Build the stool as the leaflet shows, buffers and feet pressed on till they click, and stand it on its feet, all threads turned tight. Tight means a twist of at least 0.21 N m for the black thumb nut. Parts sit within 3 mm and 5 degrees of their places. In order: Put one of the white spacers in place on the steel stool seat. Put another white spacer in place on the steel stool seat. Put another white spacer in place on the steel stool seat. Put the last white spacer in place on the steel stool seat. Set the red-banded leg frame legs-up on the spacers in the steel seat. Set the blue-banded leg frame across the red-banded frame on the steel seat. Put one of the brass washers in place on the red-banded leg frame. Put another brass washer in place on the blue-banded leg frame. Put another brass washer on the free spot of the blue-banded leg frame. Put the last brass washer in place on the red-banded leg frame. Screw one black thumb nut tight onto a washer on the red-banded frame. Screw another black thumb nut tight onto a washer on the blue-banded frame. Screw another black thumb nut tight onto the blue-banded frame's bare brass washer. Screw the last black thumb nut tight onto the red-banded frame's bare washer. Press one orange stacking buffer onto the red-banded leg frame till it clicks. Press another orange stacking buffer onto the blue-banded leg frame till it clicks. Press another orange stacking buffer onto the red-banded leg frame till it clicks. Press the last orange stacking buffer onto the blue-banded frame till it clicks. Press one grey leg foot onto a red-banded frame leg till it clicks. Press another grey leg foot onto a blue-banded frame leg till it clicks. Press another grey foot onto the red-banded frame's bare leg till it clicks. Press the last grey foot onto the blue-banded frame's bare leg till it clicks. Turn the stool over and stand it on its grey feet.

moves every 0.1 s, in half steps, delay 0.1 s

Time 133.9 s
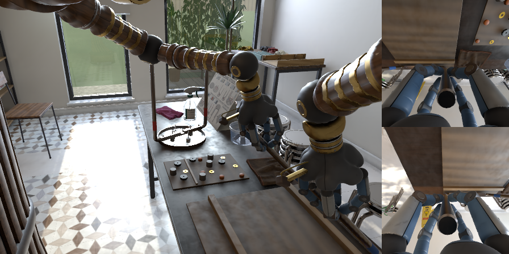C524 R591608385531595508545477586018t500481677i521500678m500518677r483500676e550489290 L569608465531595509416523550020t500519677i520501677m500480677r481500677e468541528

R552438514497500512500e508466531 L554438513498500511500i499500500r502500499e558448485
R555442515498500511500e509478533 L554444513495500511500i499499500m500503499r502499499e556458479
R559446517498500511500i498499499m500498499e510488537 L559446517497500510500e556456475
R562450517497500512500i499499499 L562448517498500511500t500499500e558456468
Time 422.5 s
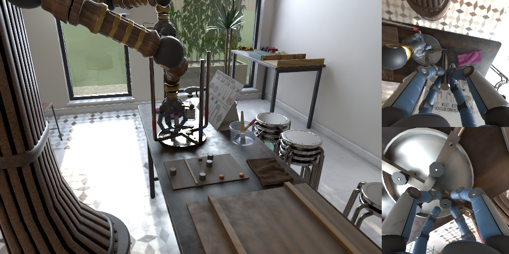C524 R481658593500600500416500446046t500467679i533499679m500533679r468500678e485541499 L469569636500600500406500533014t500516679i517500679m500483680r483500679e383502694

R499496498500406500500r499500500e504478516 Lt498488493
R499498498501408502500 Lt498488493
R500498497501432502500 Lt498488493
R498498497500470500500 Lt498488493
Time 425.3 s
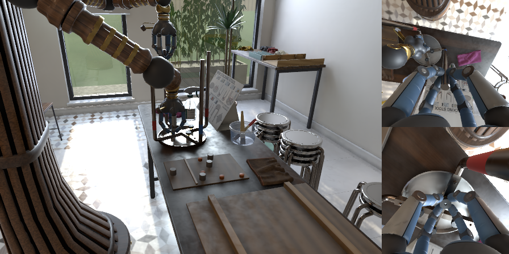C524 R481658593500600500481500598024t500479678i521500678m500522679r478500678e476558493 L469569636500600500406500533013t500516679i517500678m500483679r483500679e383502694

Lt498484491m498524486r524501486
Ri480502489m499479488r519501489 Lt498484491
R500496500502496499500t500507496i490501495m500490495r509500495 Lt498484490r523501486
R500496500502492499500t500499500i500499500m500499500r500500501 Lt498484491r522500487
R500496500502484499500i501500500m500501500r499500500 Lt498484491
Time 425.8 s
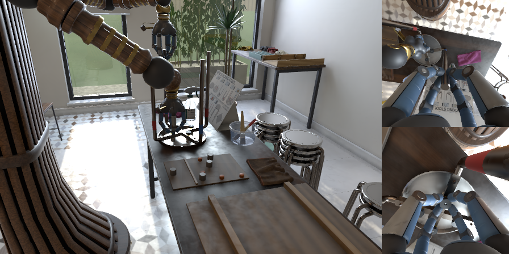C524 R481658593500600500480500598025t500478679i522500679m500523679r478499678e475559493 L469569636500600500406500533013t500516679i517500678m500483679r483500679e383502694

R499498498500474500500t500499500i501500500m500502500r499501500e510486510 Lt498484491r523500486
R499498498500452500500t500499499i501500499m500502499r498501499 Lt498486492i484499491m498521488r520500488
R499498498500426500500t500498499i503500499m500503499r497501499 Lt498488493i487499493m498517490r517501490
R499498498500410500500t500490499i509500499m500509500r491500500e516468516 Lt498488493r518501490
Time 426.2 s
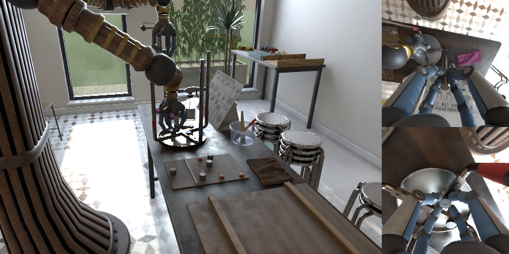C524 R481657594500600500452500588030t500475679i524500679m500525678r475500678e477556493 L469569636500600500406500533013t500516679i517500678m500483680r483500679e383502694

R500498497500406500500t500489500i512500500r491500501 Lt498488493
R500496497500406500500t500492501i508500501r494500501 Lt498488494
R498498497500406500500t500498501i503500501e513470515 Lt498488494
R499498498501406502500t500501500i499500500 Lt498488494
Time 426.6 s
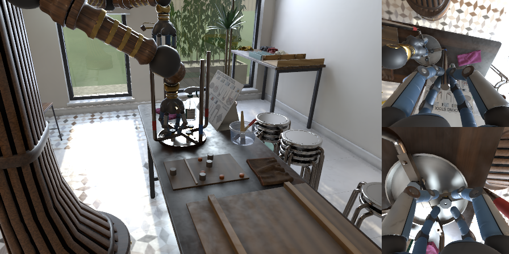C524 R481657594501600500406500534049t500465679i535500679m500533679r467500679e481550495 L469569636500600500406500533014t500516679i517500679m500483679r483500679e383502694

R499498498501406502500i499500500 Lt498488493r518500490
R498498497500406500500e509474516 Lt498488493
R498496497500406500500r499500500 Lt498488493
R499496498500406500500e507476517 Lt498488493
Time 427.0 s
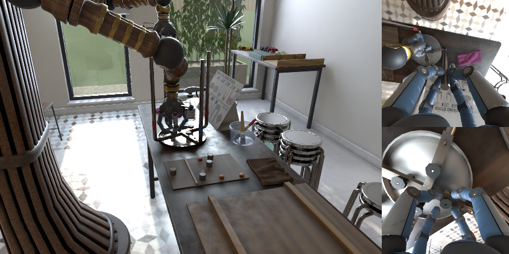C524 R481657594500600500407500462048t500466679i534500679m500533679r467500679e484543498 L469569636500600500406499533014t500516679i517500679m500483680r483500679e383502694

R499498498500406500500 Lt498488494
R499498498500406500500e503480515 Lt498488494
R499498496501408502500 Lt498488493
R499498496501432502500 Lt498488493
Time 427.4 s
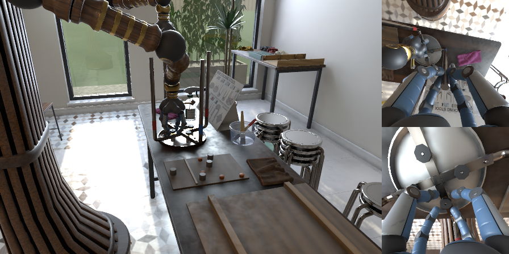C524 R481657594499600500465500406048t500466679i534500679m500533679r466500679e486537501 L469569636500600500406500533014t500516679i517500679m500483680r483500679e383502694

R498498497500470500500e500492510 Lt498488493
Lt498488493
Lt498488493
Rr501500500 Lt498488493
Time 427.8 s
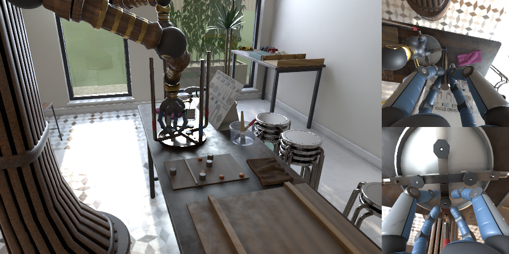C524 R481657593499600500478500403048t500466679i534500679m500533679r466500679e486536502 L469569636500600500406500533014t500516679i517500679m500483680r483500679e383502694

R499500498500504500500t500506500i494500500m500494500r506500500 Lt498488494
R499500498500506500500t500512500i488500500m500489500r512500500 Lt498488494
R498498497502514499500t500512500i488500500m500488500r512500500 Lt498488493
R498498497502524499500t500502499i496500498m500496498r504500498 Lt498488493
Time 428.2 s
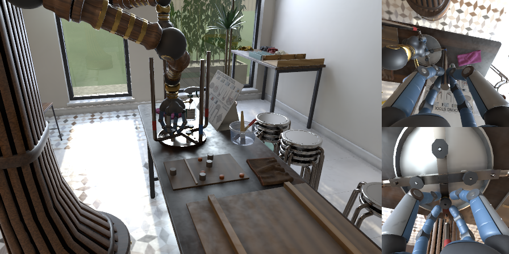C524 R481658594499600500474500403032t500474679i527500679m500527679r474500679e486536502 L469569636500600500406500533014t500516679i517500679m500483680r483500679e383502694

R499498498500548500500t500506497i490500495m500490495r511500495 Lt498488493
R499498498500576500500t500512493i483501490m500483490r517500490e493516497 Lt498488493
R499498498500590500500t500514493i479500489m500479489r521500489 Lt498488493
R499496498500592500500i480501489 Lt498488493
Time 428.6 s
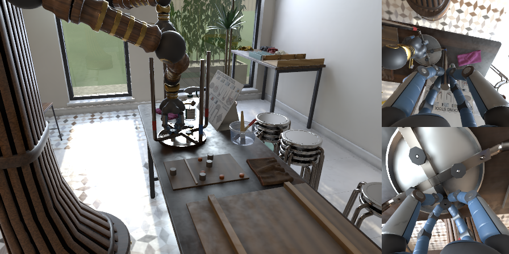C524 R481658593499600500428500431024t500479677i522499677m501522677r479501678e485540500 L469569636500600500406500533014t500516679i517500679m500483680r483500679e383502694

R499496498500594500500m498480489e490522493 Lt498488493
R499496498502594499500 Lt498488493
R499496498502594499500r519499489 Lt498488493m498517491
R499496498500594500500e488526497 Lt498488493
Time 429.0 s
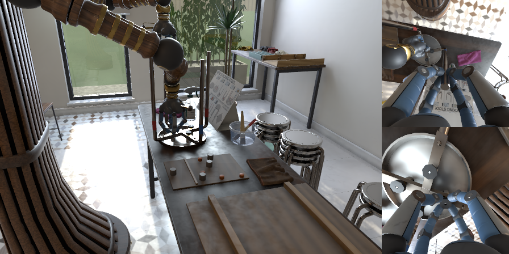C524 R481658593500600501400500497024t500479677i522499677m501522677r479501678e483546497 L469569636500600500406500533014t500516679i517500679m500483680r483500679e383502694

R499496498500594500500 Lt498488494
R499496498500594500500 Lt498488494
R499496498500594500500e484526499 Lt498488494i487500493
R499496498500594500500 Lt498488493
